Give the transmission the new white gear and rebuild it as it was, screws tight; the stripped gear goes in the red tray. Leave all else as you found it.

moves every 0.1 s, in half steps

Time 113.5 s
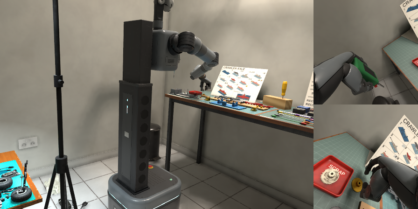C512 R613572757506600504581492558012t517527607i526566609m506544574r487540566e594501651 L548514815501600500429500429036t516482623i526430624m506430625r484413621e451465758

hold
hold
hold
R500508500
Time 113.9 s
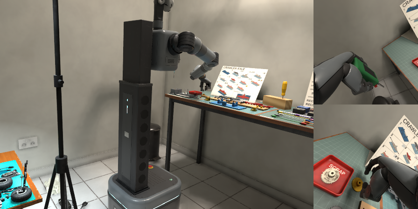C512 R613572756507600504581492558012t517527607i526566609m506544574r487540566e594502651 L548514815501600500429500429036t516482623i526430624m506430625r484413621e451465758

R500520497
R499530496
R499536498502500499500
R498532501
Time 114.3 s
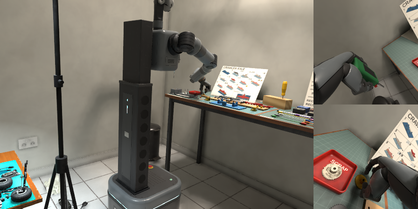C512 R613579756507600505581491558012t517527607i526566609m506544574r487540566e592505652 L548514815501600500429500429036t516482623i526430624m506430625r484413621e451465758

R500524500
R499512498
R500504497
hold
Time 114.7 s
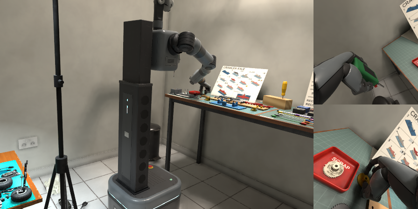C512 R613581756507600505581491558011t517527607i526566609m506544574r487540566e590507652 L548514815501600500429500429036t516482623i526430624m506430625r484413621e451465758

hold
Rt501499501
hold
hold
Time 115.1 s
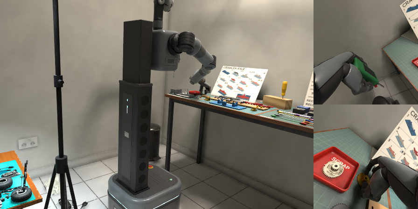C512 R613581756507600505581491558011t518527607i526566609m506544574r487540566e590507652 L548514815501600500429500429036t516482623i526430624m506430625r484413621e451465758

Rt500504500i500495500
hold
R502502499i499495500
R502502499i500495500
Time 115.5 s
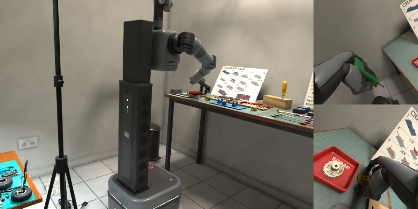C512 R613581756507600505581491558005t518531607i525561609m506544574r487540566e590507652 L548514815501600500429500429036t516482623i526430624m506430625r484413621e451465758

Rt500501501i500495500
Rt499502501i500501500
Rt500498501i500499500
Rt500500499i500497498
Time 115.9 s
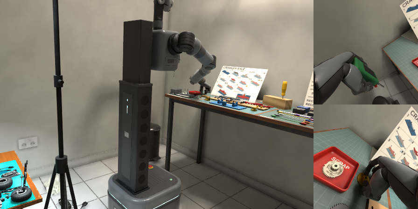C512 R613581756507600505581491558004t517532607i525560609m506544574r487540566e590507652 L548514815501600500429500429036t516482623i526430624m506430625r484413621e451465758

Rt501502498i500494497m500500497r500500497
Rt501505498i500494497
Rm500500497r500500497
R499498498m500500497r500500497
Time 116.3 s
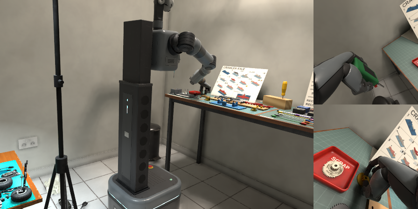C512 R613581756507600505581491558002t518532606i525558608m506544571r487540563e590507652 L548514815501600500429500429036t516482623i526430624m506430625r484413621e451465758

R499492498t500502500i500497499m500500497r500500497
R502480499t500501500i500498500m500500497r500500497e510484500
R491464495500494500500m500500497r500501498
R465448482500480500500
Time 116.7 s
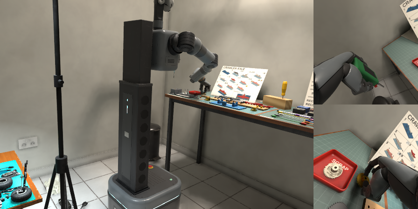C512 R611576755507600505579491561003t517531607i525558609m506544567r487541559e593504651 L548514815501600500429500429036t516482623i526430624m506430625r484413621e451465758

R442442469500470500500t501503499i500496498
R429446462500468500500t501504499e547470453
R420454461498468501500t501505499i500495498r500501499e537470460
R416462459498468501500m500501498r500501498e531470465
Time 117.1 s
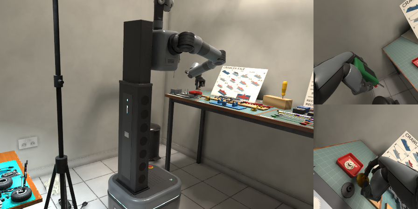C512 R596566748506600506562491578002t517532607i525557609m506544566r487542559e602498641 L548514815501600500429500429036t516482623i526430624m506430625r484413621e451465758

R415468458498468501500t501506498
R414474456498466501500i499494497m500501498
R418482458498466501500r500500499
R430498464498466501500t502507497m500500499e511492481
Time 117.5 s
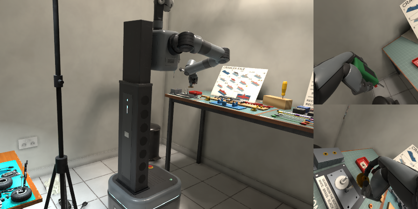C512 R580562741504600507544492589002t517532607i525557609m506545564r486542557e606495635 L548514815501600500429500429036t516482623i526430624m506430625r484413621e451465758

R449510474498472501500e506498488
R474512487e502502493
R493510495501496502500e500502497
hold
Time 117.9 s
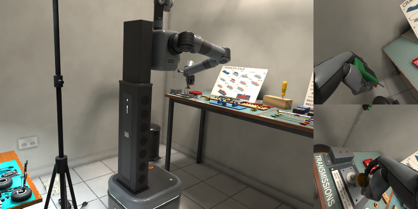C512 R573564737503600507533492594002t517532607i525557609m506545564r486542557e607495633 L548514815501600500429500429036t516482623i526430624m506430625r484413621e451465758

hold
hold
R500500500
R500504500
R500510500
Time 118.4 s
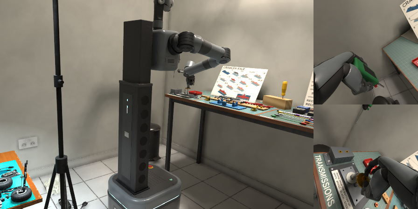C512 R574564737503600507533492594002t517532607i525557609m506545564r486542557e607495633 L548514815501600500429500429036t516482623i526430624m506430625r484413621e451465758

R499514498
R499508498
hold
hold
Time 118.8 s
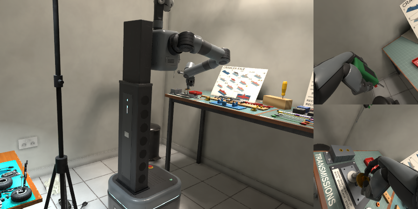C512 R573567737503600507533492594002t517532607i525557609m506545564r486542557e607496633 L548514815501600500429500429036t516482623i526430624m506430625r484413621e451465758

hold
R500508500
R500516500
R500526500
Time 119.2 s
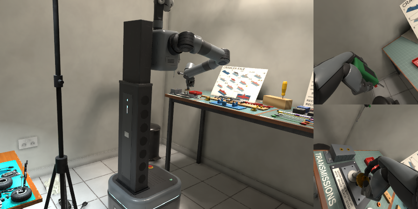C512 R573568737503600507533492594002t517532607i525557609m506545564r486542557e606497633 L548514815501600500429500429036t516482623i526430624m506430625r484413621e451465758

R500532500
R499530498
R497522500 L497496500
hold
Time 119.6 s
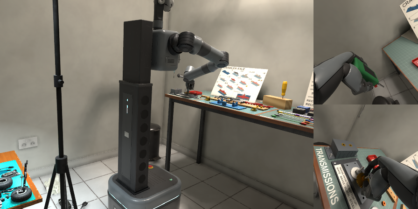C512 R574574737503600507533492594002t517532607i525557609m506545564r486542557e605501634 L548514815501600500429500429036t516482623i526430624m506430625r484413621e451465758

R497502500500498500500
hold
R500500500
Rt502505498i499496498
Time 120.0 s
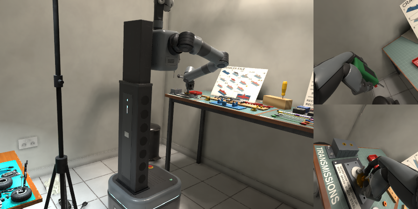C512 R573575737503600507532492595002t516532607i525557609m506545564r486542557e605501633 L548514815501600500429500429036t516482623i526430624m506430625r484413621e451465758

R500498500t501502499i500498499
Rt500499500i500501500
Rt500499500i500501500
R499498498t500498500i500502500
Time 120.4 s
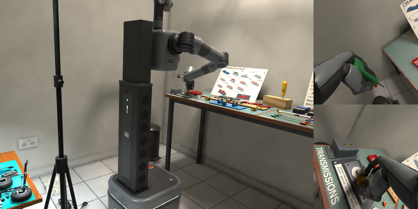C512 R573575737503600507532492595004t516531607i525558609m506545564r486542557e605501634 L548514815501600500429500429036t516482623i526430624m506430625r484413621e451465758

R499496498t500498500i500502500 L502498499
R502492499t501494500i501507500m500500502r500499502
R502484499t501495500i501507500m500499505r500499505 L500496497
R500474497t501499500m500498507r500498506 L500496497
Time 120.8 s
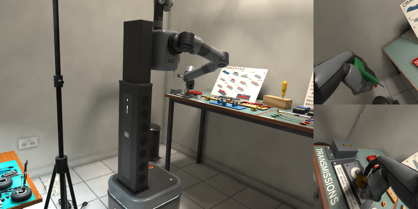C512 R573573737503600507532492595013t517525607i526564609m506544566r487541559e605500633 L548514815500600500429500429036t516482623i526430624m506430625r484413621e451465758

R499458498m500499507r500499506e508472504
R502450499m500500506r500499505e511464501
R511456507500488500500r500500503
R521468514500474500500
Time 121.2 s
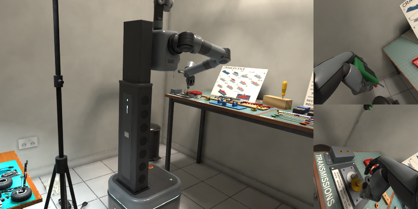C512 R574565738503600507531492595012t517526607i526566609m506543573r487540565e607494633 L548514815501600500429500429036t516482623i526430624m506430625r484413621e451465758

R529482520498468501500r500500501
R534494524498466501500
R538506526500466500500
R538512526500466500500
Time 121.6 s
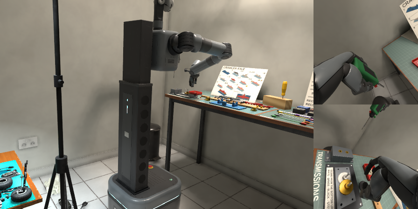C512 R581562743501600507505493600012t517527607i526566609m506544574r487540567e608487634 L548514815501600500429500429036t516482623i526430624m506430625r484413621e451465758

R536518525500468500500
R534522524501468502500e481450543
R525528518501472502500 L497496500
R525524516502476499500e473466547
